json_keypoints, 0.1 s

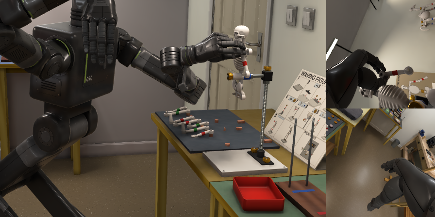R 407 -458 428, 0 0 -100, 50 -86 0, 96, tips 15 -12 123, 21 106 124, 4 106 125, -13 107 122, -28 104 102. L 567 74 381, 79 61 -3, -52 65 -55, 12, tips 16 -32 124, 23 -59 126, 6 -60 125, -10 -43 56, -22 -41 51. Base. Camera 1025 -1500 617, -40 88 -25, 91 42 3
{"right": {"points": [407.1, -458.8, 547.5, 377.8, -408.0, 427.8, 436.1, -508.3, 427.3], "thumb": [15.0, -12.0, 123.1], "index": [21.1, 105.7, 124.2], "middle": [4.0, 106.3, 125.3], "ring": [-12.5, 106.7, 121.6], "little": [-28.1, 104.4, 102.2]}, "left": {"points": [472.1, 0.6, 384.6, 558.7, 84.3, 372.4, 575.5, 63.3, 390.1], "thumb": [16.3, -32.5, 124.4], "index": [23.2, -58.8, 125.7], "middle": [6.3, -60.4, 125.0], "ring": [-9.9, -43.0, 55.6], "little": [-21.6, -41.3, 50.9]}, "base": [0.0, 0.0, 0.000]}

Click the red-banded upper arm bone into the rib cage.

{"right": {"points": [406.8, -458.8, 547.5, 377.7, -408.3, 427.7, 436.0, -508.6, 427.3]}, "left": {"points": [476.3, 4.2, 384.5, 566.0, 84.0, 375.5, 576.6, 70.7, 386.7], "thumb": [17.9, -49.4, 118.7], "index": [21.4, -49.3, 122.4], "middle": [6.0, -51.8, 121.3], "ring": [-10.1, -42.9, 55.5], "little": [-21.1, -41.0, 51.2]}}
